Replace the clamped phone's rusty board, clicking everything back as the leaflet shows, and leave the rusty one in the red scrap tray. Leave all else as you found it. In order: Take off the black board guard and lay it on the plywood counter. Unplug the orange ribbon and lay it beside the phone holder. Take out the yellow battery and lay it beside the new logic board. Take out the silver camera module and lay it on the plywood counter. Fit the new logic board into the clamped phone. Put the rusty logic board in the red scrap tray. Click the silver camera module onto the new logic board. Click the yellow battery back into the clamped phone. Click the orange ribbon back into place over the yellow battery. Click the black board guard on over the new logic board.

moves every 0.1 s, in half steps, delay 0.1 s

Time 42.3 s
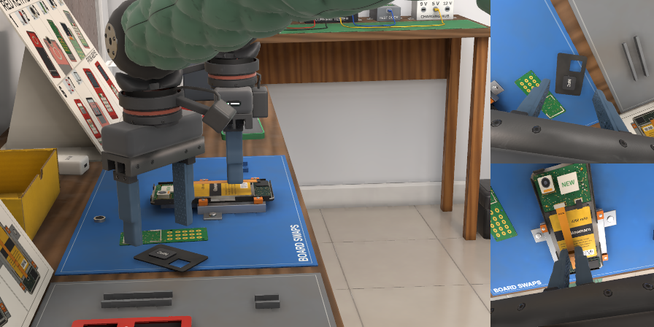C516 R495581506500600500497500600010e533468612 L475582461500600500442500419067e542492359

L503508501500488500500
hold
R503496498 L502496499
hold
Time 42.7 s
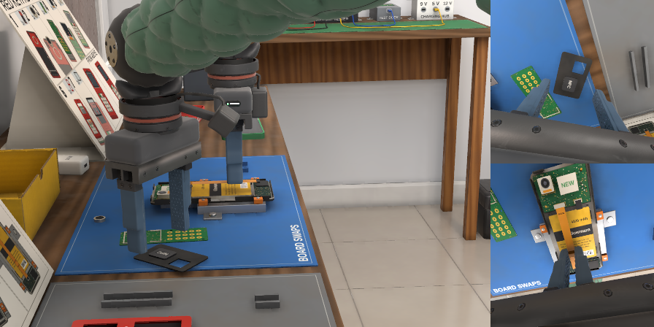C516 R495581506500600500497500600010e533468612 L475584461500600500446500416067e541492359

R503502498 L503504501500502500464
R503512498 L503518505500506500500
R504520500 L503526505500508500500
R503522501 L502524503
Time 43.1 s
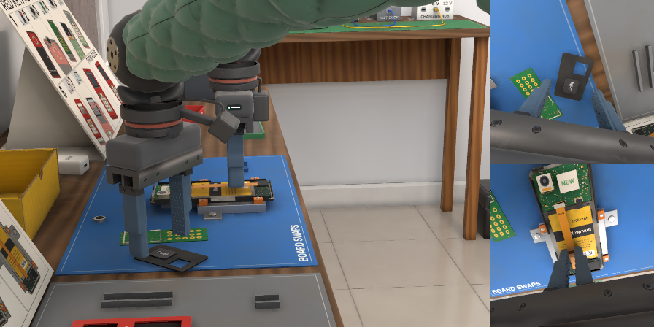C516 R496584506500600500497500600010e532468611 L475587462500600500443500418042e540494360

R503516501 L503512501
R503512498
R503508498e486518497
R503502498 L501500497
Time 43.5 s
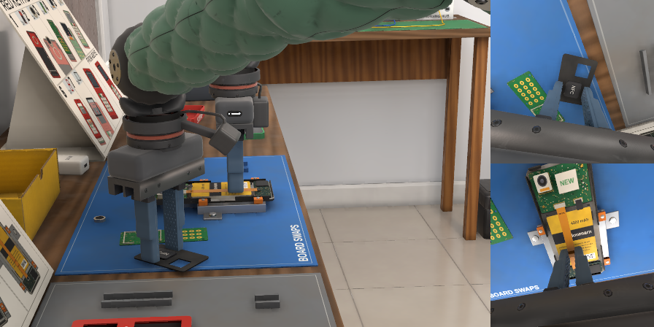C516 R496584506499600500497500600010e532469611 L475589462500600500443500418031e539495360

R504498500
hold
hold
R503496498 L503500498500500500469
R503494498
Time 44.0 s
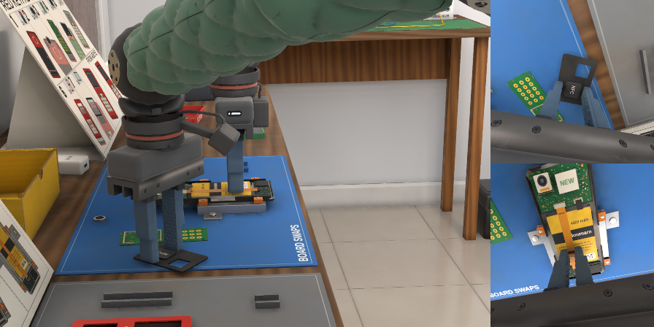C516 R496584506500600500497500600010e532469612 L475589462500600500443500418031e540495360

hold
hold
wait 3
R503494498500500500511
hold
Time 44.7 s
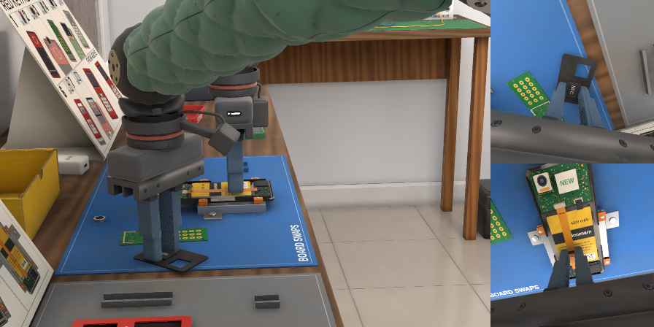C516 R496584506500600500497500600010e532469612 L475589462500600500443500418021e540495360

hold
hold
R503484505 L501490502
R504460514 L501470509
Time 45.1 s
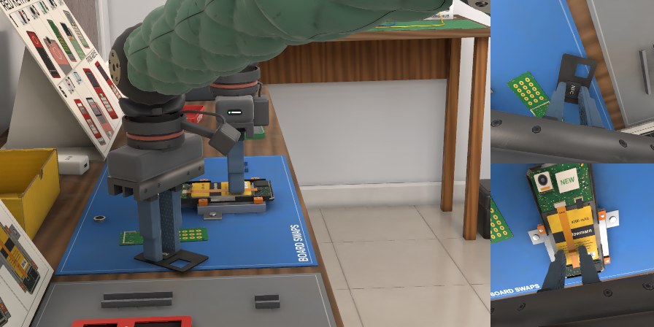C516 R496584506500600500497500600021e532469612 L475589462500600500443500418021e540495360

R510448538 L503460515501504502500
R519456571 L503470519501512502500
R524468594e558532591 L503486527500520500500e484506527
R523474602e564542597 L500494540500526500500
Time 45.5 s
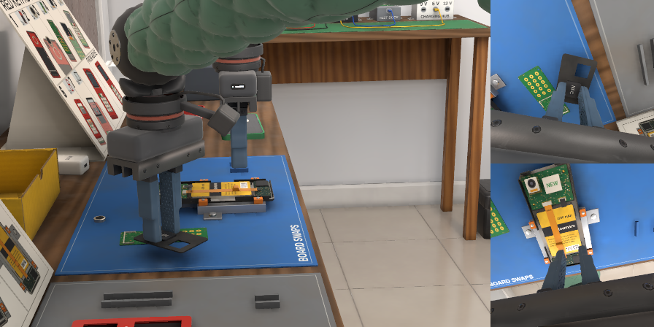C516 R498575517500600500497500600021e544470627 L475583465500600500438500421021e539493363

R523476602e568548594 L499492553500530500500
R523476602e572552589 L499492562500534500500
R521478589e565552575 L501488564500536500500
R518480572 L502488565500538500500
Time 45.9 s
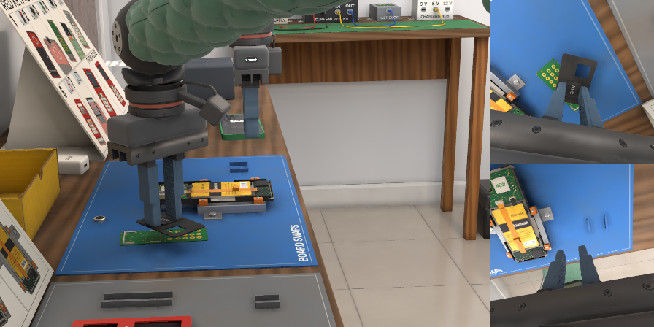C516 R502571537500600499497501600021e560481647 L474582477500600500423500437021e534494372

R514486548 L500490567501538502500
L499490565501538502500
L499490565500538500500
R501496497 L500488567500538500500
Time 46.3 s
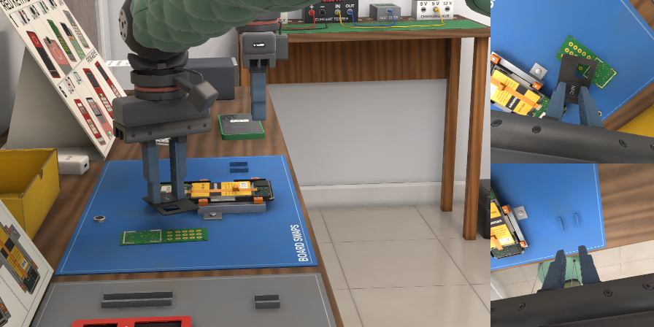C516 R504569546500600500497500600021e565485652 L474581491500600500408500460021e529496382

L500488567501536502500
L500490567501536502500e476518563
L503490560500534500500e480514561
L502492544500528500500
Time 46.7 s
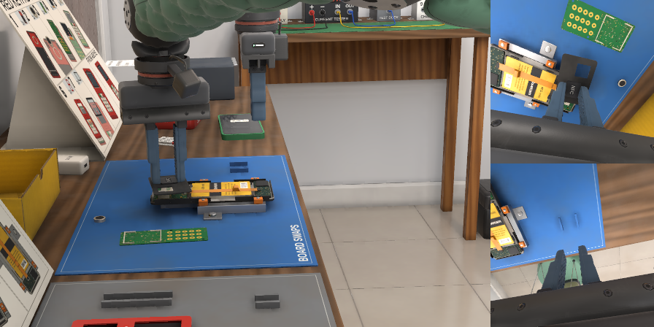C516 R504569546500600500497500600021e566485652 L474579505500600500401500485021e525497393

L502500525502518499500
L501514513
L502518506501502502500
L502510503
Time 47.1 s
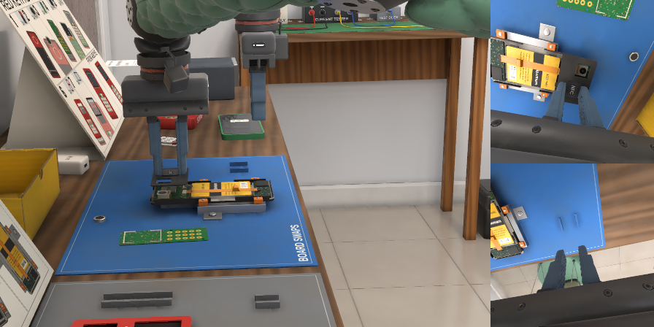C516 R504569546500600500497500600021e565485652 L473581510501600500400501496021e524500397

hold
L502496499500500500500
hold
R503498498500500500540 L502502499
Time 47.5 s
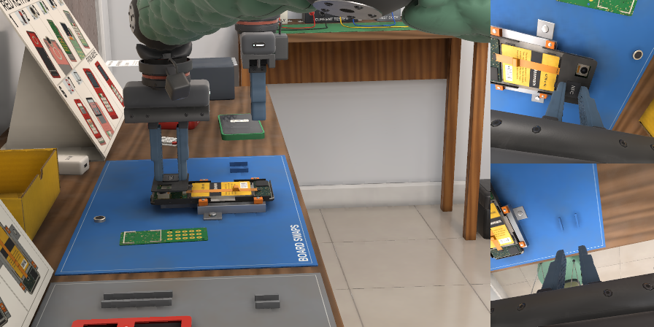C516 R504569546500600500497500600021e566485652 L473581510500600500400500496021e524500397

R502498499500500500540 L502510499
R502498499500500500540 L502518499
R502496499500500500530 L502520499
L502522499
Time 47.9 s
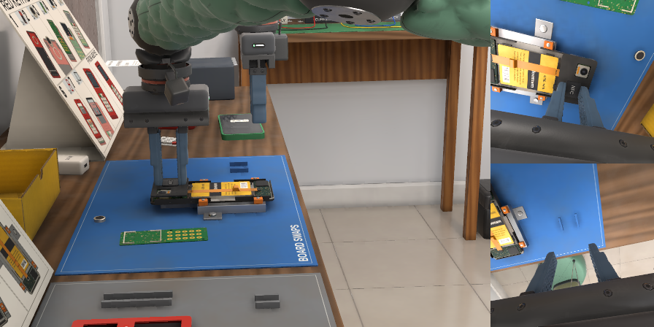C516 R504569546500600500497500600069e566485652 L473584511500600500400500496021e523501397

L502528499
L502534499
hold
hold
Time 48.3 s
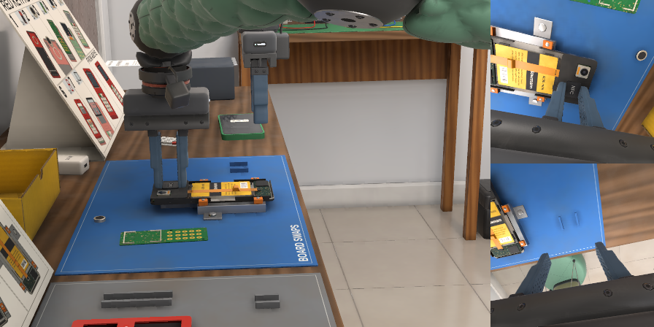C516 R505569546500600500497500600070e565485652 L473584511499600500400499496021e523502397

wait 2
R500498500
hold
R500496500
hold
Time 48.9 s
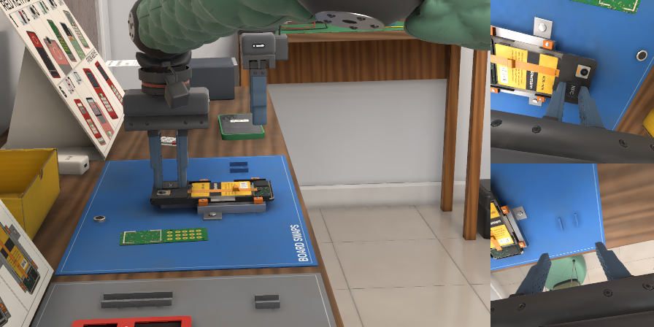C516 R504569546500600500497500600070e565485652 L473584511500600500400500496021e523502398

hold
L502514499
L502498499
L502494499
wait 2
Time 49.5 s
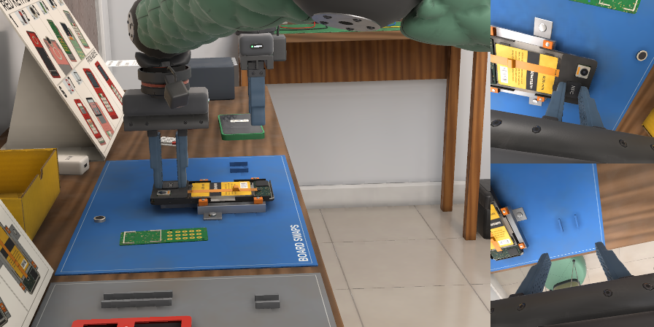C516 R504570546500600500497500600070e566485652 L473584511500600500400500496021e523502397

hold
hold
hold
L502494499500500500540
L502494499500500500540
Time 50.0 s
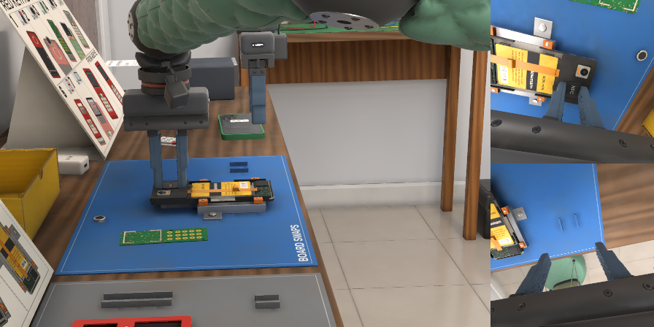C516 R504569546500600500497500600070e566485652 L473584511500600500400500496021e523502397

L502494499500500500540
L502494499500500500540
L503498498500500500524
hold
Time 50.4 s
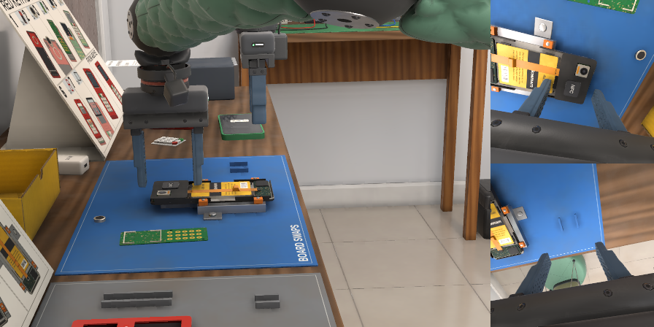C516 R504569546500600500497500600070e566485652 L473584511500600500400500496070e523501397

hold
hold
L502484496
L506460491
L516440478e513472482
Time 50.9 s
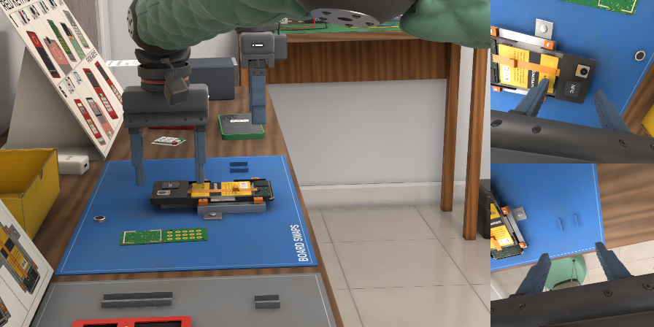C516 R504569546500600500497500600070e566485652 L473581510500600500400500496070e524500396

L534434457
L543436441
L546438435
L541446442
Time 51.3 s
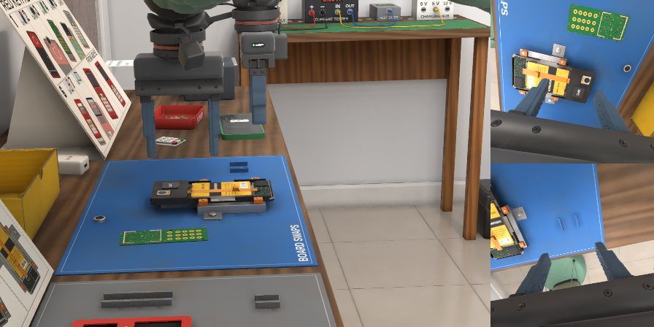C516 R504569546500600500497500600070e566485652 L481568500500600500400500496070e530491385

L534456452
L524470470
L512484485
R502498499
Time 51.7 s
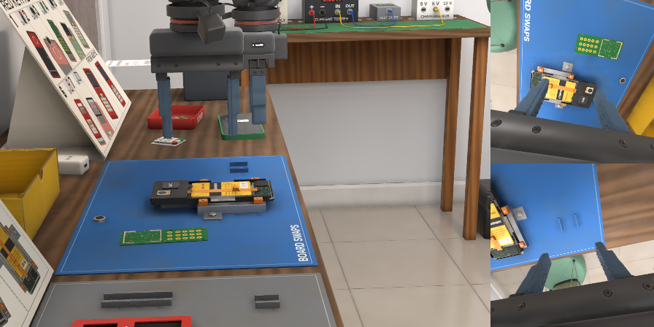C516 R504569546500600500497500600070e566485652 L486562493500600500400500496070e534488377

hold
hold
hold
hold
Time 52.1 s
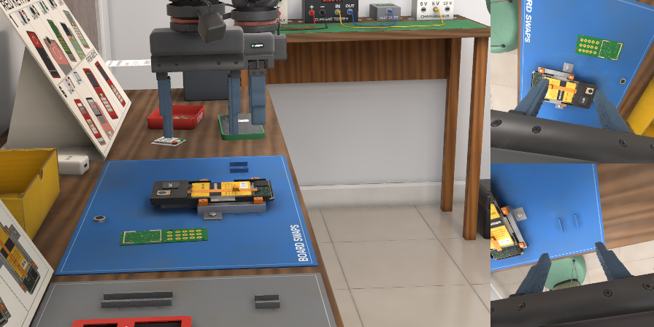C516 R504569546500600500497500600070e566485652 L486562493500600500400500496070e534488377

hold
hold
hold
hold
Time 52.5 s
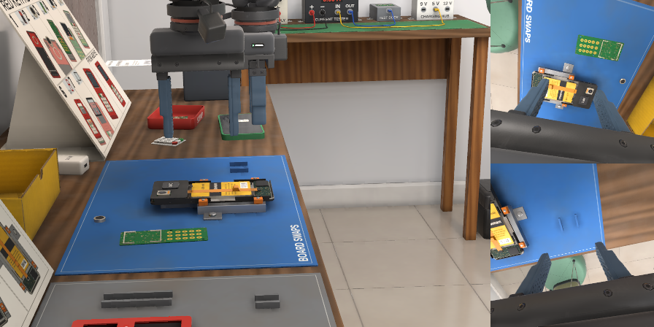C516 R504569546500600500497500600070e566485652 L486562493500600500400500496070e534488377

hold
hold
hold
hold
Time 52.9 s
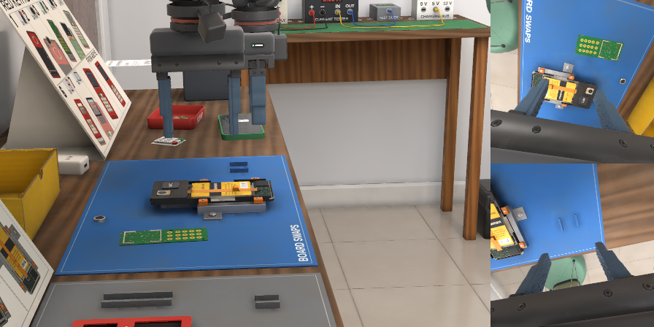C516 R504569546500600500497500600070e566485652 L486562493500600500400500496070e534488377

done
